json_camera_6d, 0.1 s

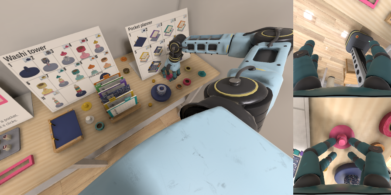R 145 -135 705, 0 52 85, 74 57 -35, 25, tips 18 -20 131, 19 21 131, -19 21 131, -19 -21 131. L -470 315 170, 0 53 85, 50 -74 45, 112, tips 19 66 131, 19 -66 131, -19 -66 131, -19 66 131. Base. Head -40 59. Camera 557, 0 -52 -85
{"right": {"position": [0.145, -0.135, 0.705], "rotation": [0.669, -0.634, 0.387, 0.743, 0.573, -0.346], "gripper": 0.025, "thumb": [0.018, -0.020, 0.131], "index": [0.019, 0.021, 0.131], "middle": [-0.019, 0.021, 0.131], "ring": [-0.019, -0.021, 0.131]}, "left": {"position": [-0.470, 0.315, 0.170], "rotation": [-0.866, -0.426, 0.262, 0.500, -0.737, 0.455], "gripper": 0.112, "thumb": [0.019, 0.066, 0.131], "index": [0.019, -0.066, 0.131], "middle": [-0.019, -0.066, 0.131], "ring": [-0.019, 0.066, 0.131]}, "base": [0.000, 0.000, 0.000], "head": [-0.698, 1.024]}

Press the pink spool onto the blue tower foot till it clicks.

{"right": {"position": [0.145, -0.132, 0.709], "rotation": [0.669, -0.634, 0.386, 0.743, 0.573, -0.346], "gripper": 0.015, "thumb": [0.018, -0.017, 0.130], "index": [0.019, 0.017, 0.130], "middle": [-0.019, 0.018, 0.130], "ring": [-0.019, -0.017, 0.130]}, "left": {"position": [-0.470, 0.315, 0.170], "rotation": [-0.866, -0.426, 0.262, 0.500, -0.737, 0.455], "gripper": 0.112, "thumb": [0.019, 0.066, 0.131], "index": [0.019, -0.066, 0.131], "middle": [-0.019, -0.066, 0.131], "ring": [-0.019, 0.066, 0.131]}, "base": [0.000, 0.000, 0.000], "head": [-0.698, 1.024]}
